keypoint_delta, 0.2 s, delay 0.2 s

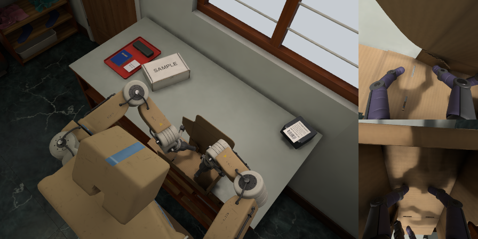R 136 1209 464, -15 98 13, -67 -1 -74, 40, tips 0 -28 146, 0 29 146. L 63 1186 575, 38 85 37, 88 -21 -42, 60, tips 0 39 146, 0 -38 147. Base. Camera 1227, 2 85 52, 100 -2 0

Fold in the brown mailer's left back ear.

R498511497514499513489500485t500500501i500517503 L467492532500509440484532397t500500500i500500500
